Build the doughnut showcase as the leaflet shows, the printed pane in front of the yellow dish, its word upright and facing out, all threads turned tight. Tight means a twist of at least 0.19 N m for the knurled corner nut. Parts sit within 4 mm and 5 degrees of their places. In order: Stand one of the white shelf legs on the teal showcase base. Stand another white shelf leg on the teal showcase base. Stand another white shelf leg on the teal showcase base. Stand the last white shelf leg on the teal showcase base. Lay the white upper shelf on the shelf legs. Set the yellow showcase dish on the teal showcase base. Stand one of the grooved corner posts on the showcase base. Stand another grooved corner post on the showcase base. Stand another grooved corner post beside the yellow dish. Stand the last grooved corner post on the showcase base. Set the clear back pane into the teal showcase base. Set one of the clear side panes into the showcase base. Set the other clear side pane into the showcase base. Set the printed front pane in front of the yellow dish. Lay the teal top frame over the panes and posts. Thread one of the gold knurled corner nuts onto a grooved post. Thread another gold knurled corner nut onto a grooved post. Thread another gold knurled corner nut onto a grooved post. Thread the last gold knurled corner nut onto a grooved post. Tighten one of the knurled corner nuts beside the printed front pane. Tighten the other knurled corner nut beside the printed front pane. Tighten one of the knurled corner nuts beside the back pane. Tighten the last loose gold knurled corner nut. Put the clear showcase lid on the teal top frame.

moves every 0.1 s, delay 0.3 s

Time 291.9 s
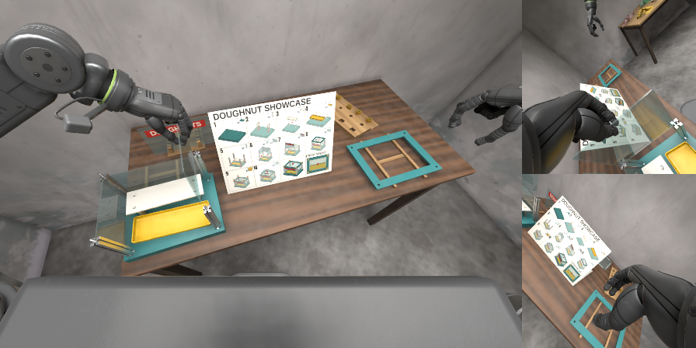C559 R602570318499600499457500591040t513513605i520566605m506565605r491534556l482533550e629549229 L456577319501600501405501469000t513465605i520454606m505454606r492466548l482466544e378554270 E500558

L499501499501500495500
L499506499
L499512499502500496500
L500514499501500498500
L500514499
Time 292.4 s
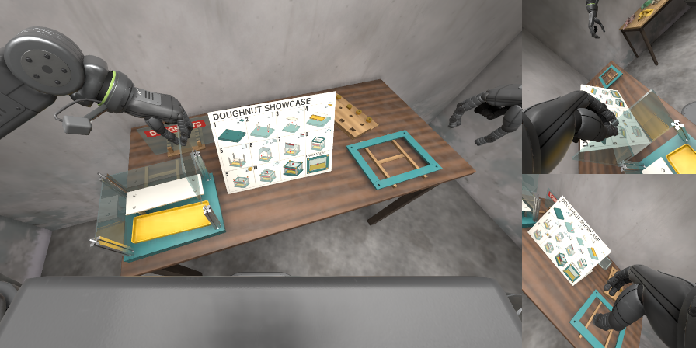C559 R602570318499600499457500591040t513513605i520566605m506565605r491534556l482533550e629549229 L456578319504600501405504470000t513465605i520454606m505454606r492466548l482466544e377554269 E500558

hold
hold
hold
hold
L499500499
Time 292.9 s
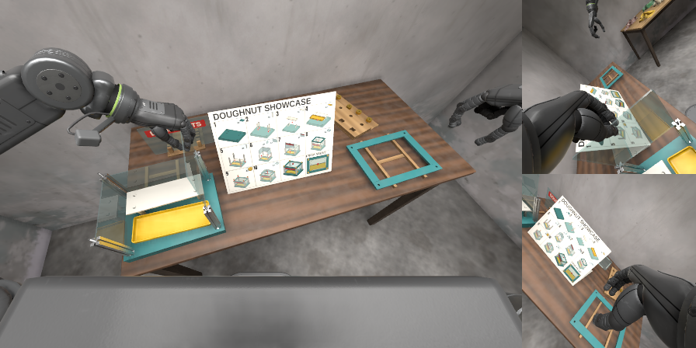C559 R602570318499600499458500591040t513513605i520566605m506565605r491534556l482533550e629549229 L457583319506600502405506470000t513465605i520454606m505454606r492466548l482466544e376556266 E500558

L500501499
L501503500
L501504499
L500505499
L500505499
L500505499
